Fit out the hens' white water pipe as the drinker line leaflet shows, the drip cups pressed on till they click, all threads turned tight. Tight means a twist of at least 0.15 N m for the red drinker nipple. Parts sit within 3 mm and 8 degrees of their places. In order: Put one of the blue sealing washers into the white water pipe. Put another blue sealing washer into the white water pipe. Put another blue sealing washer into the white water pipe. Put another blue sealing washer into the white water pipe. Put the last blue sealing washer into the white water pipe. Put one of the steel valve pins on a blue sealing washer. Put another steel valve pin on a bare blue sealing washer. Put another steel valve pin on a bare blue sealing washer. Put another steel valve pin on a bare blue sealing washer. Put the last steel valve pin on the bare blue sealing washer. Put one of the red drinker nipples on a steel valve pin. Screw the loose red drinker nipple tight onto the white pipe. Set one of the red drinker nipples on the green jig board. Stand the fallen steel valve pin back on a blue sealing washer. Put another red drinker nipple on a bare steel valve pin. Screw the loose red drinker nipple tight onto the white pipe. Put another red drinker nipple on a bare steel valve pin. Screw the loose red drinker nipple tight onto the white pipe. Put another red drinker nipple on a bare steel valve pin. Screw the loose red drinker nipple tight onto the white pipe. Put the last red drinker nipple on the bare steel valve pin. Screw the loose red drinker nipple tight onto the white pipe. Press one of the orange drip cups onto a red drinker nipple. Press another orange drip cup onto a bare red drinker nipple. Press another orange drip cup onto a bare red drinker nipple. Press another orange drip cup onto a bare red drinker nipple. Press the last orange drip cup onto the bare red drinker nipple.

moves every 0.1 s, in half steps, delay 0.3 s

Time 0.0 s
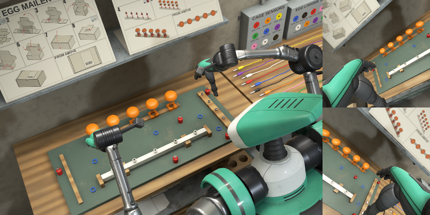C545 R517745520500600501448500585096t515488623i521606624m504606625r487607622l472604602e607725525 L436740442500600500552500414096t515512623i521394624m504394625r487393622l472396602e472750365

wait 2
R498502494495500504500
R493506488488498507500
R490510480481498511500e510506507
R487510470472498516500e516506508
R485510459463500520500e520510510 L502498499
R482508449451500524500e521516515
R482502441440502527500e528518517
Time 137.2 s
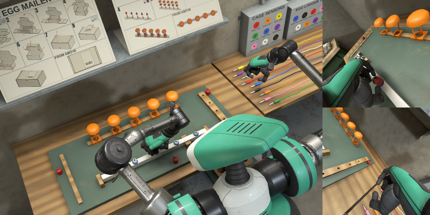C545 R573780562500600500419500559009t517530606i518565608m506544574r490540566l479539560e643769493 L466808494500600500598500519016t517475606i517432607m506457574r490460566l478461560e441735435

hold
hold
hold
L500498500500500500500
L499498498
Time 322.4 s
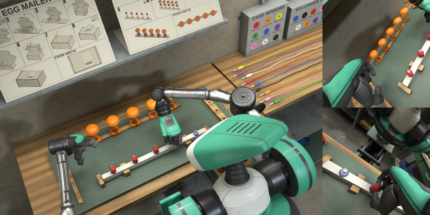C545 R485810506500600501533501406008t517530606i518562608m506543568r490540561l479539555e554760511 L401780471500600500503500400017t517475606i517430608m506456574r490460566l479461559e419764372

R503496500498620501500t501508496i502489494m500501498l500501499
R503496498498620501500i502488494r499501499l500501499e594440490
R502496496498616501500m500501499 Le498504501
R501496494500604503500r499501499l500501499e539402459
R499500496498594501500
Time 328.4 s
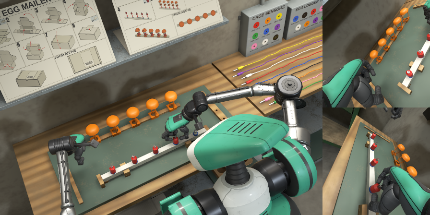C545 R485809507500600500401500484016t517525606i518568608m506544574r490540566l478539560e593757518 L401780471500600500503500400017t517475606i517430608m506456574r490460566l479461559e419764372

R498500497501382502500e393512490
R498502497501382502500e386490480
R498502497503380500500
R499500496503380500500e389476461
R500502497504386499500e405462456
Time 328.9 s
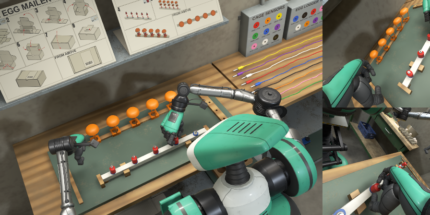C545 R485809507500600499458499409016t517525606i518568608m506544574r490540566l478539560e574771519 L401780471500600500503500400017t517475606i517430608m506456574r490460566l479461559e419764372

R500506497506402501500e427452459
R502508499504428499500e454450465
R503504500503462500500e476466481
hold
hold
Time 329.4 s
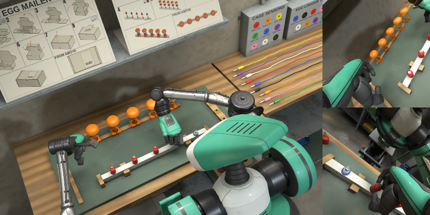C545 R485810506500600499554499416016t517525606i518568608m506544574r490540566l478539560e549764510 L401780471500600500503500400017t517475606i517430608m506456574r490460566l479461559e419764372

R500500503502500499500
hold
hold
Rt500504500i500496500
Rt500505500i500495500
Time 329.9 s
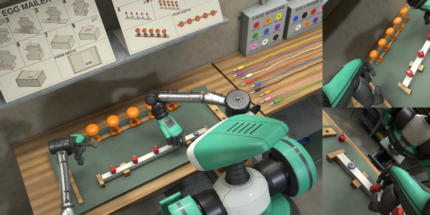C545 R485810506500600500567500426016t517525606i518568608m506544574r490540566l478539560e546760507 L401780471500600500503500400017t517475606i517430608m506456574r490460566l479461559e419764372

Ri500495500
Rt500503500i500495500
Ri500499500
Rt500500499i501496498l501500499
Rt501505497i502492496m500500497r500500497l501501498
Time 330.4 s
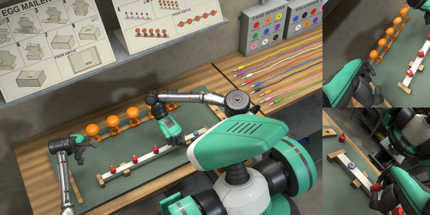C545 R485810506500600501567500426010t517529607i518564608m506544574r490540566l478539560e546760507 L401780471500600500503500400017t517475606i517430608m506456574r490460566l479461559e419764372

Rt501506496i502491495l501500497
R500500500500508500500t501507497i502491496m500500497r500500497l501500497
R501500502498534501500t500506498i501492497m500500497r500500497l501500497
R501498502498564501500t500504499i500493498m500500497r500500497e542500526
R502498503498592501500i500493497m500500497r500500497l500500498
R501498502499610498500t501506497i501492496m500500497r500501497l500500498e591492539
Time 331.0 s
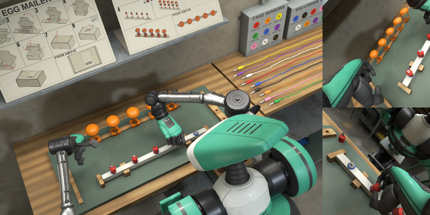C545 R485810506500600501566500425008t518530606i519562608m506544571r490540563l479539557e546760507 L401780471500600500503500400017t517475606i517430608m506456574r490460566l479461559e419764372

R501498502499618498500t501507496i502490495m500500497l500500498
R501498502497620500500t501509496i502489495m500500497r500501498l500501498e616482529
R503498500498622501500t501510495i502488494m500500497r500501498
R503496500498622501500t501511495i502487493m500501498l500501499e612460504
R503496498498620501500m500501498r500501499l500501499
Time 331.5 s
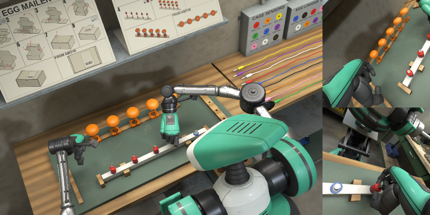C545 R485810507501600501492501400008t517530606i518562608m506544566r490541559l479539553e564759515 L401780471500600500503500400017t517475606i517430608m506456574r490460566l479461559e419764372

R503496498498616501500i503487493e571424475
R502496496498604501500r499501499l500501499
R499498496498592501500e510388446
R498498494498582501500
R500498493500576500500
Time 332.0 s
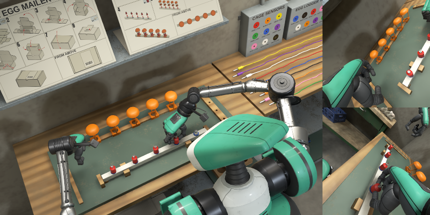C545 R485810507501600500409501458008t517531606i518562608m506545563r490542557l478541552e589748515 L401780471500600500503500400017t517475606i517430608m506456574r490460566l479461559e419764372

R498498491500572500500e427374382
R500500493499572498500t504511494r500501500e425398382
R501500492500574497500e442444418
R500500493500576497500e462482466
R500500493502578499500e468506501
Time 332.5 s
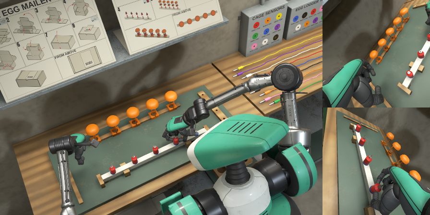C545 R486810507500600499404500529008t515531607i519562608m506545563r490542556l478542551e583719496 L401780471500600500503500400017t517475606i517430608m506456574r490460566l479461559e419764372

R500500493499592498500e460526527
R498500491499608498500e445550546
R497500492499618498500e430572557
R498500494499620498500e422592560
R496500495498620497500e417584536
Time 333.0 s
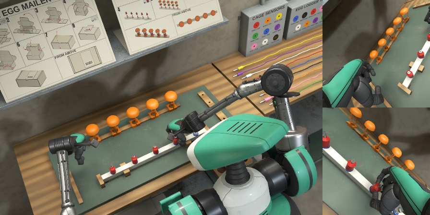C545 R486810507500600499446500584008t517531606i519563608m506545563r490543556l478542551e572714489 L401780471500600500503500400017t517475606i517430608m506456574r490460566l479461559e419764372

R496500495498620497500
R496500495498620497500e422558496
R496500495499618498500e436590518
R498500497499602498500e456596528
R499502498498582497500
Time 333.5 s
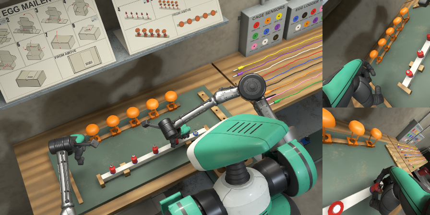C545 R486810507499600500546501589008t517531606i519563608m506545563r490543556l478542551e554732499 L401780471500600500503500400017t517475606i517430608m506456574r490460566l479461559e419764372

R500500500499550498500e480522497
R500500500
hold
Rt502508497i500489495r500500499
Rt502504498i499493497
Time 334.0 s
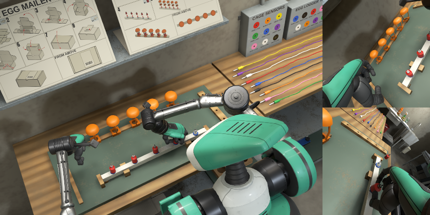C545 R486810506500600500596500529008t518531606i519563608m506545563r490543556l478542551e543748501 L401780471500600500503500400017t517475606i517430608m506456574r490460566l479461559e419764372

hold
Rt500502499i501497499
Rt499500500i501500500r500500501
Rt499499500i501501500
Rt499498500i501502500
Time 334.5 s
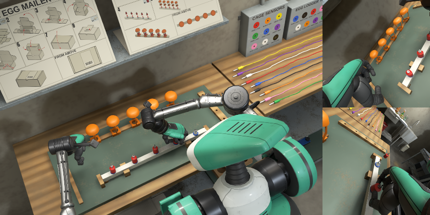C545 R486810506500600500596500528008t519531606i518563608m506545563r490543556l478542551e543748501 L401780471500600500503500400017t517475606i517430608m506456574r490460566l479461559e419764372

Rt500497500i501502500
Rt499495500i500505500m500500501
Ri499504499m500499505r500498503l500499501
Rt499498500m500498507r500499503l501498505
Rm500498508r500498507l500499504
Ri499500500m500500506l500499503
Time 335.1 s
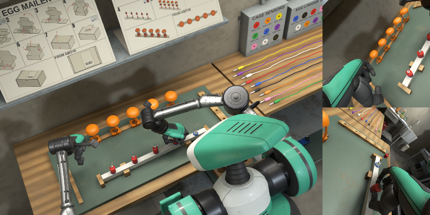C545 R486810506500600500596500528014t518527607i519566609m506545563r490543556l478542551e543748501 L401780471500600500503500400017t517475606i517430608m506456574r490460566l479461559e419764372

R502496499500478500500m500501504r500500504l501498503
R502492499500446500500r500500502l501499503e521474502
R502492499501414502500m500500502r500500502e534440492
R503494500501392502500e549438499
R503494500503380500500l500500502
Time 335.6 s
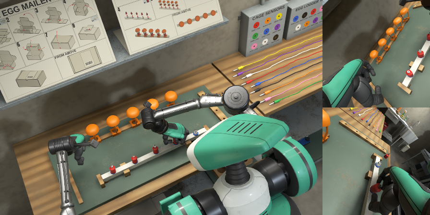C545 R486810506500600500595500533016t517525607i517569608m506543573r490541564l478539556e544748501 L401780471500600500503500400017t517475606i517430608m506456574r490460566l479461559e419764372

R503498500501378502500
R502500503501378502500
R501498502501376502500
R500498500501376502500e609516536
R501498502501378502500
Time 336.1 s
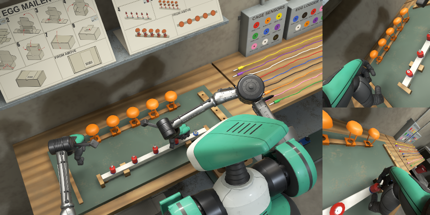C545 R486809506500600500530500595016t517525607i517569608m506543574r490541566l479539559e558737504 L401780471500600500503500400017t517475606i517430608m506456574r490460566l479461559e419764372

R500498503501382502500e601534525
R500500503501388502500
R500500503500396503500
R500500503498404501500
R497498502501408502500
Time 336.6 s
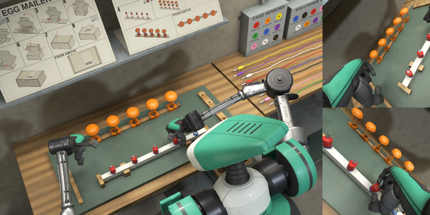C545 R486809507501600500429500571016t517525607i517569608m506543574r490541566l478539560e584741513 L401780471500600500503500400017t517475606i517430608m506456574r490460566l479461559e419764372

R497498502501406502500e500574520
R497500502501402502500m499501500e478604524
R500502503500398500500e454608519
R501502502500388500500
R499500498501380502500
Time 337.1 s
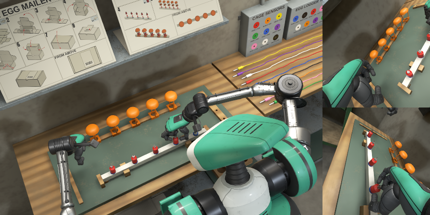C545 R485809507500600500400500492016t517525607i517569608m506543574r490541566l478539560e594756517 L401780471500600500503500400017t517475606i517430608m506456574r490460566l479461559e419764372

R498500497501376502500m501500500
R498502497503374500500e381494481
R498502497503374500500
R498502497503382500500e390470462
R499506496503400500500e413464463
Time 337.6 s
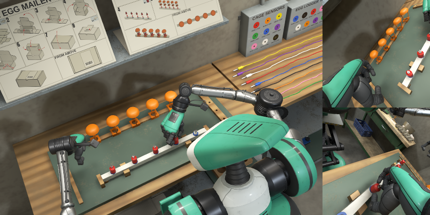C545 R485809507500600499453499412017t517525607i517569608m506544574r490541566l478539560e575773519 L401780471500600500503500400017t517475606i517430608m506456574r490460566l479461559e419764372

R502506499504428499500m500499501e443466470
R503504500504462499500
hold
hold
Rm499500500
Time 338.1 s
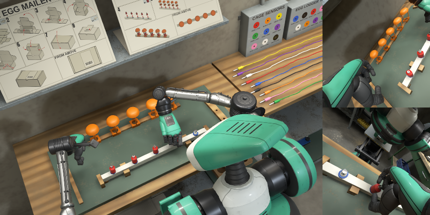C545 R485810506500600499542499409016t517525607i517569608m507544574r490541566l478539560e551767511 L401780471500600500503500400017t517475606i517430608m506456574r490460566l479461559e419764372

R497506500504502492500
R492518496512500476500m499501500e456484471
R488528494518500464500e429464448
R492528499516500471500e444472454
R498520501e477494482
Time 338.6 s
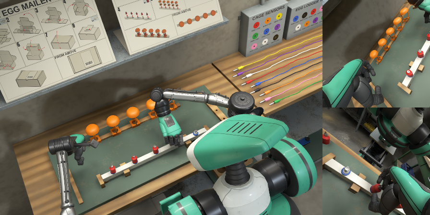C545 R485810506502600501547500412016t517525607i517569608m506543574r490541566l478539560e549767510 L401780471500600500503500400017t517475606i517430608m506456574r490460566l479461559e419764372

Rm501500500e500506500
R503502500
hold
R499502498
hold
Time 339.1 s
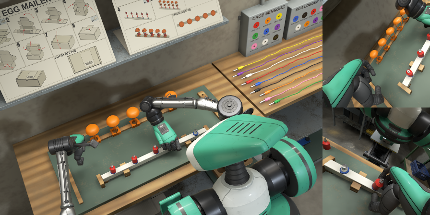C545 R484816506520598510547500412017t517525607i517569608m506544574r490541566l478539560e539763503 L401780471500600500503500400017t517475606i517430608m506456574r490460566l479461559e419764372

hold
Rt501505500i501495500
hold
Ri500495500
Rt500502500i500495500
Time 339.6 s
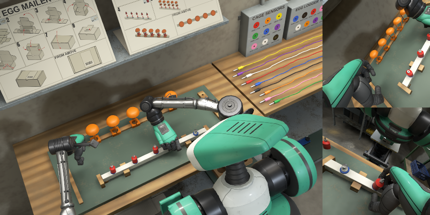C545 R484816506519598510547500412017t517525607i517569608m506544574r490541566l478539560e539763503 L401780471500600500503500400017t517475606i517430608m506456574r490460566l479461559e419764372

Ri500500499
Rt499498499i500498499
Rt500502498i501495498m500500498r500500498l501501498
Rt500505497i501492497m500500497r500500497
Ri501492496m500500497l501501497
Rt501507498i502491496m500500497r500500497
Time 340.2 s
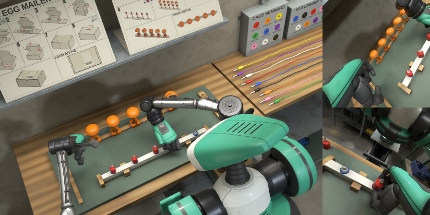C545 R484816506519598510547500412010t517529606i518564608m506544574r490541566l478539560e539763503 L401780471500600500503500400017t517475606i517430608m506456574r490460566l479461559e419764372

Rm500500497r500500497l500500498
Rm500500497l500500498
Rm500500497r500500497l500500498
Rt500503499i500495498m500500499r500500499l500500499
Rt500501500i500499500m500500501r500500501l500500501
Rt500499500i500501500m500500502
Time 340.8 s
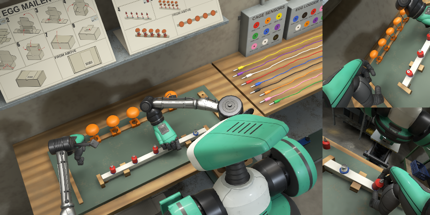C545 R484816506519598510547500412008t518530606i518563608m507544569r490541561l479540555e539763503 L401780471500600500503500400017t517475606i517430608m506456574r490460566l479461559e419764372

Rt500498500i500502500
Rt500497500i500502500
Rt500496500i500502500
Ri500503500
Rm500500502r500500502l500500501
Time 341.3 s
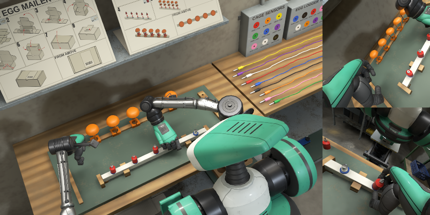C545 R484816506519598510547500412010t518529606i518565608m507544569r490540561l479540556e539763503 L401780471500600500503500400017t517475606i517430608m506456574r490460566l479461559e419764372

Ri499502499m500500503l500500502
Rt499500500m500500504r500500502
R499496498r500500502l500500502
R496494498m500500502r500500502
R499484498496500511500r500500502
